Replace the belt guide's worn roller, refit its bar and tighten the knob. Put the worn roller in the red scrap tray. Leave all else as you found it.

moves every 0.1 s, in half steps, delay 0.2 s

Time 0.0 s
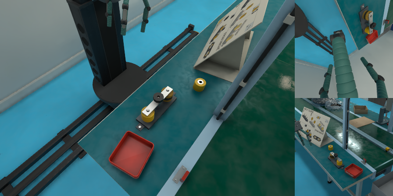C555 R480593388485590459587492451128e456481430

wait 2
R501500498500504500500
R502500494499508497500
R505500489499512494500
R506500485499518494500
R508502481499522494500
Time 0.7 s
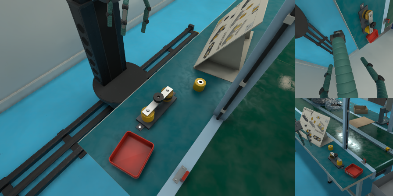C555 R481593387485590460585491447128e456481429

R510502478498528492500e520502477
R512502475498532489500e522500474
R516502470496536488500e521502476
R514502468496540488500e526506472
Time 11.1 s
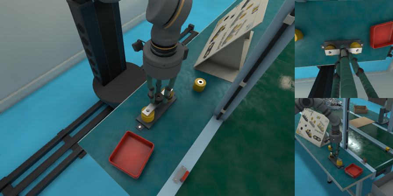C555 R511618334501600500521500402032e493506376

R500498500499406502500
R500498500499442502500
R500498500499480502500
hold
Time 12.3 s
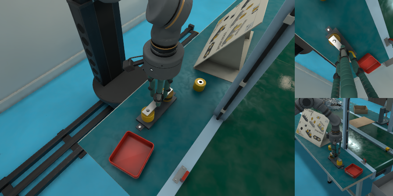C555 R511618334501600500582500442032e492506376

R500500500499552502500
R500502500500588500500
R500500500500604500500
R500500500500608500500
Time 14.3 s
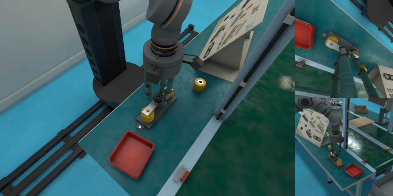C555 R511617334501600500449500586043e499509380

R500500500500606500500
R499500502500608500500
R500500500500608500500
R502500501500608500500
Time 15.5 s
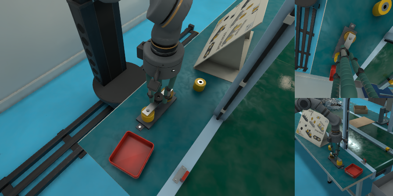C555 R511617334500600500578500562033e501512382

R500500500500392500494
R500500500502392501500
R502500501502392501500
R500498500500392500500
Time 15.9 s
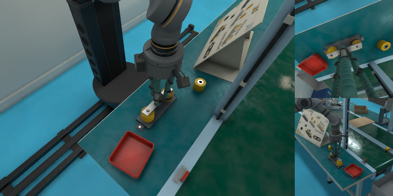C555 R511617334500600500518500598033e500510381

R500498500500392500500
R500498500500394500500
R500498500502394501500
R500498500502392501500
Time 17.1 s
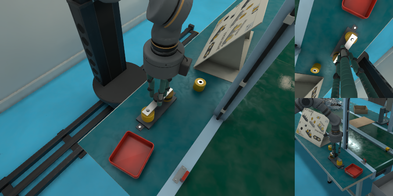C555 R511617334500600500431500428033e495506377

R500498500499392502500
R501498498499392502500
R501498498499394502500
R501498498499394502500
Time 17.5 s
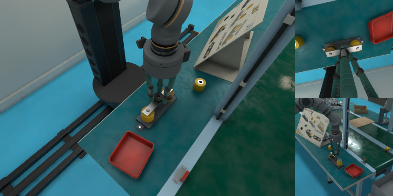C555 R511617334500600500506500400033e494506376

R501498498499392502500
R501498498499400502500
R501498498499438502500
R501498498499478502500
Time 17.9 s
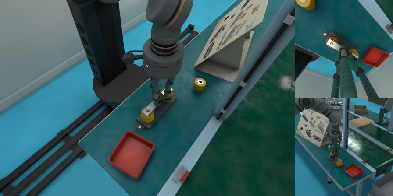C555 R511617334500600500576500435033e492506376

hold
hold
R501498498500506500511
R501500498500518500500
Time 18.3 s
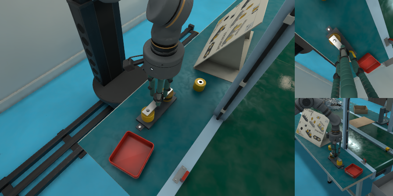C555 R511617334500600500582500443033e492506376

R501500498499552502500
R501502503500588500500
R499500502500606500500
R497500501500608500500
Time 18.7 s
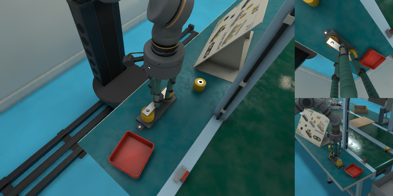C555 R511617334500600500555500416044e493506376

R499500502500608500500
R499500502500608500500
R500500500500608500500
R500500500500608500500
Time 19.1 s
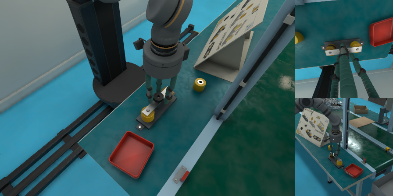C555 R511617334500600500475500403044e494506377

R500500500499606502500
R500500500499606502500
R500500500500608500500
R500500500500608500500
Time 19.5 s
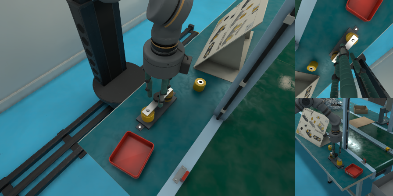C555 R511617334500600500412500452044e496507378

R500500500500608500500
R500500500498606499500
R500500500497606501500
R500500500499608502500
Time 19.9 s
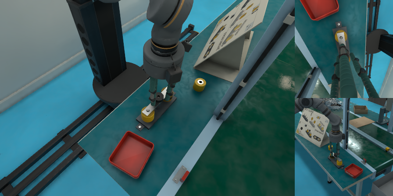C555 R511617334500600501402500522044e497507378

R500500500500608500500
R499500502500606500500
R500500500500608500500
R500500500500608500500
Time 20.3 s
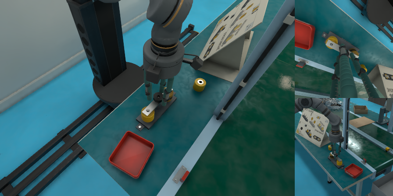C555 R511617334500600500458500591044e499509380

R500500500499606502500
R500500500499606502500
R500500500500608500500
R499500502500608500500
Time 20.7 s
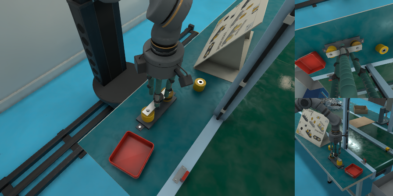C555 R511617334500600500538500592044e500510381

R500500500499606502500
R500500500499598502485
R500500500500558500500
R500500500500506500500
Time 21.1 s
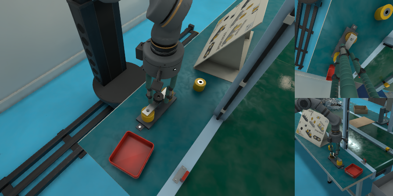C555 R511617334500600500593500537043e501512383

R498500499500450500500
R496500502500410500500
R497500501500394500500
R497500501500390500494
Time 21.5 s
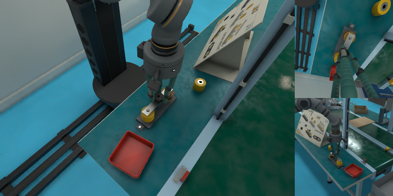C555 R511617334500600500585500553033e501512383

R497500501500390500500
R497500501499390502500
R497500501499390502500
R497498501502390501500
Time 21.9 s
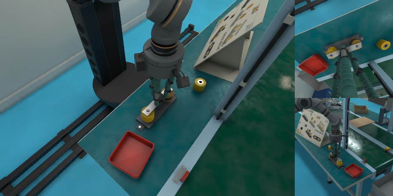C555 R511617334500600500520500598033e500510381

R497498501502390501500
R499498502499392502500
R499498502499392502500
R500498500500392500500
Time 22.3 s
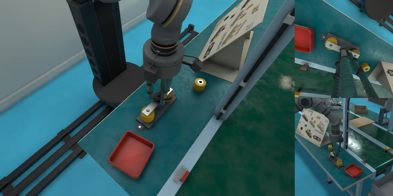C555 R511617334500600500433500575033e498508380

R500498500500392500500
R500498500499392502500
R500498500500392500500
R500498500500392500500
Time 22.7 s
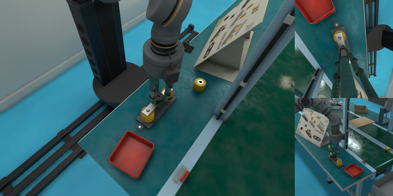C555 R511617334500600500401500512033e497507379

R500498500499392502500
R500498500499392502500
R500498500500392500500
R500498500500394500500
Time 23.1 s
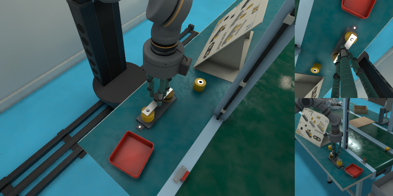C555 R511617334500600500431500427033e495506377

R500498500499394502500
R500498500499392502500
R500498500500392500500
R500498500499392502500
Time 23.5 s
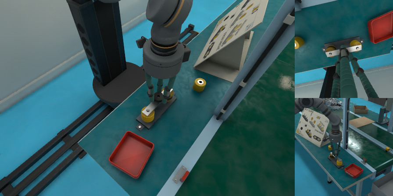C555 R511617334500600500495500400033e494506377

R500498500499392502500
R500498500500400500500
R500498500500438500500
hold
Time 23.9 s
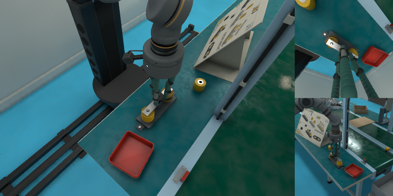C555 R511617334501600500576500435033e492506376

R500498500499498502500
hold
hold
R500498500500504500511
R500500500500516500500
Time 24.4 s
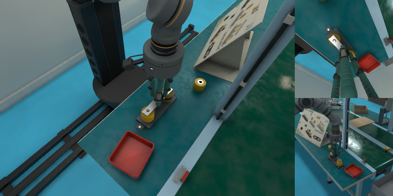C555 R511617334500600500581500442033e492506376

R500500500499552502500
R499502502499588502500
R499500502500604500500
R500500500500608500500
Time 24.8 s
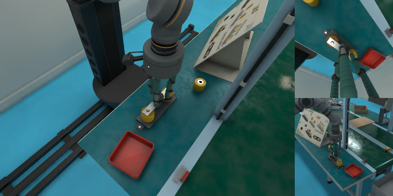C555 R511617334500600500554500416044e493506376

R500500500500608500500
R500500500500606500500
R500500500500606500500
R500500500500608500500
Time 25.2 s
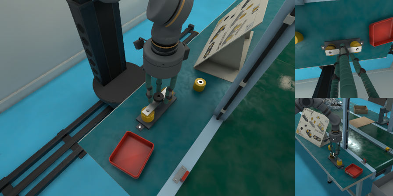C555 R511617334500600500476500403044e494506377

R499500502500608500500
R500500500500606500500
R500500500500606500500
R500500500499608502500
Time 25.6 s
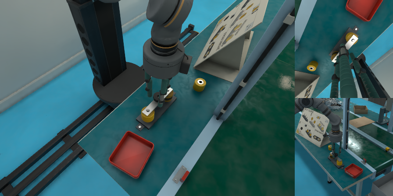C555 R511617334500600501413500451044e496507377

R500500500497608501500
R500500500498606499500
R500500500500606500500
R500500500500608500500e512510511
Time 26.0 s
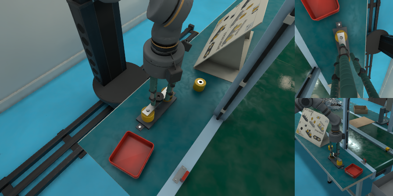C555 R511617334500600500405500531044e497507379

R502500501500606500500
R501500503499606502500
R498500499499606502500
R499500497500608500500
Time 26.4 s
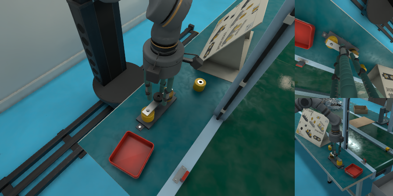C555 R511617335500600500458500591044e499509381

R500500500500606500500
R501500503499606502500
R502500501499606502500
R500500500500606500500
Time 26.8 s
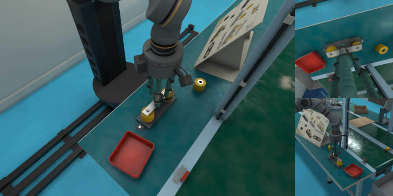C555 R511617334500600501528499596044e500510382

R498500499500608500500
R498500499499600502485
R502500501499558502500
R502500501500506500500
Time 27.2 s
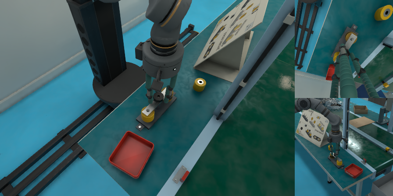C555 R510617334500600500592500538043e501513383

R500500500500450500500
R499500502500410500500
R499500502500394500500
R499500502500392500494
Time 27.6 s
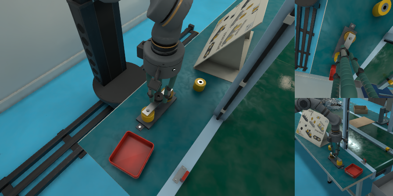C555 R511617334500600500578500562033e501512383

R499500502502392501500
R499500502502392501500
R499500502500392500500
R499500502502392501500
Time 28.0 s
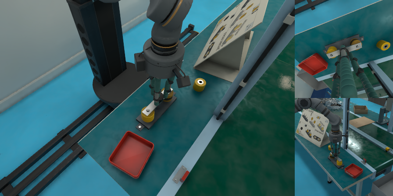C555 R511617334500600500508500600033e500510382

R499498502502392501500
R499498502502394501500
R499498502502394501500
R499498502500392500500
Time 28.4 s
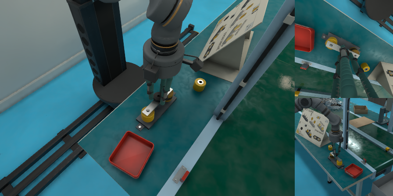C555 R511617334500600500432500574033e499508380

R499498502500392500500
R499498502501392503500
R499498502501392503500
R499498502500394500500
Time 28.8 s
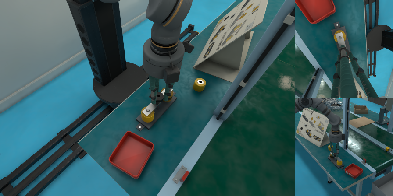C555 R511617334500600500400500501033e497507379

R499498502500392500500
R499498502502392501500
R499498502502394501500
R499498502499394502500
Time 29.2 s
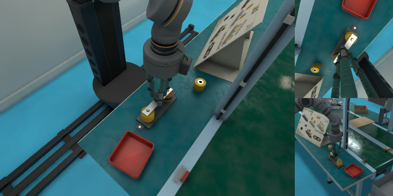C555 R511617334500600500424500435033e496506378

R500498500499392502500
R500498500502392501500
R500498500500392500500
R500498500499394502500
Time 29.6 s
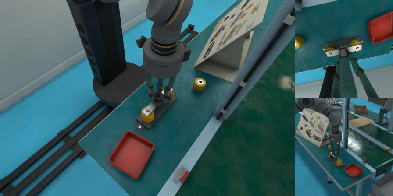C555 R511617334500600500506500400033e494506377

R500498500499394502500
R500498500500400500500
R500498500500438500500
R500498500499478502500
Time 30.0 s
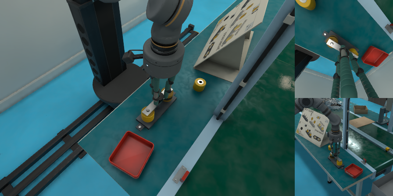C555 R511617334500600500576500435033e492506376

hold
hold
R500498500500506500511
R500500500500516500500
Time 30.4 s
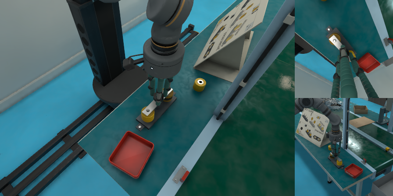C555 R511617334500600500582500442033e492506376

R500500500500552500500
R500502500499588502500
R500500500499604502500
R500500500500608500500
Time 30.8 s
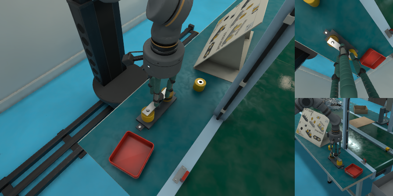C555 R511617334500600500562500422044e493506376

R498500499500608500500
R499500502500608500500
R499500502500608500500
R500500500500608500500
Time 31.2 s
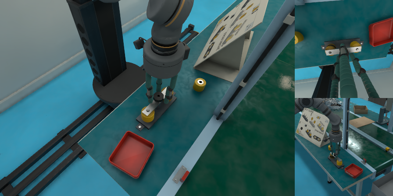C555 R511617334500600500475500403044e495506377

R500500500500608500500
R500500500500608500500
R500500500497608501500
R500500500497606501500
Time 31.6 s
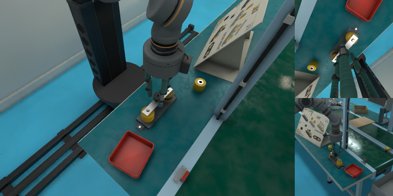C555 R511617334500600501412501453044e496507378

R500500500500606500500
R500500500500608500500
R500500500500608500500
R502500501500608500500
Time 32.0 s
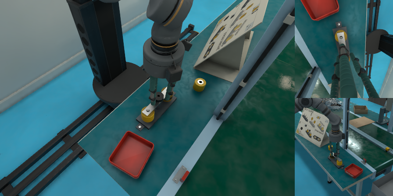C555 R511617334500600500405500532044e498507379

R500500500500608500500
R500500500499606502500
R499500502499606502500
R500500500498606499500
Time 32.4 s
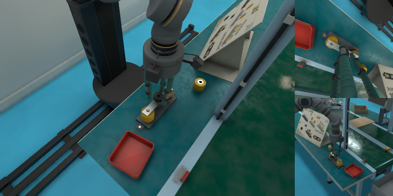C555 R511617334500600501459499591044e499509380

R500500500498608499500
R500500500500608500500
R500500500499608502500
R500500500499606502500
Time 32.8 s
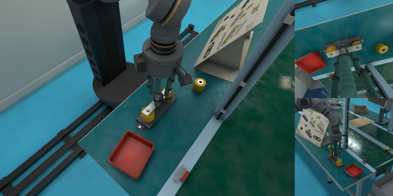C555 R511617334501600500539500592044e500510382

R500500500500606500500
R500500500500600500485
R500500500500558500500
R500500500500506500500
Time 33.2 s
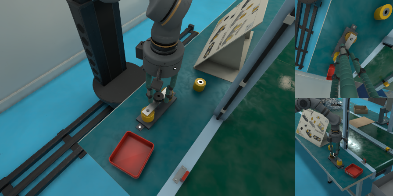C555 R511617334500600500590500544044e501512383

R500500500500450500500
R498500503502410501500
R498500503502394501500
R498500503500390500494
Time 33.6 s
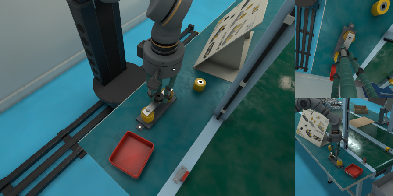C555 R511617334500600500585500552033e501512383

R499500502500388500500
R497500501502390501500
R497500501502392501500
R497500501499392502500
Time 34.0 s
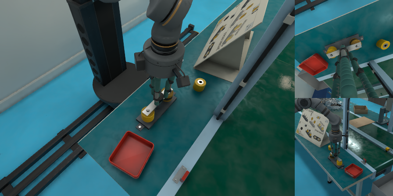C555 R511617334501600500510500600033e500510381

R497500501499390502500
R497500501501390503500
R497500501501392503500
R497500501501392503500
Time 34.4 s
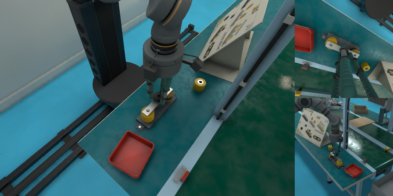C555 R511616334501600500433500574033e498508380

R500498500501392503500
R500498500500392500500
R500498500500392500500
R500498500500392500500
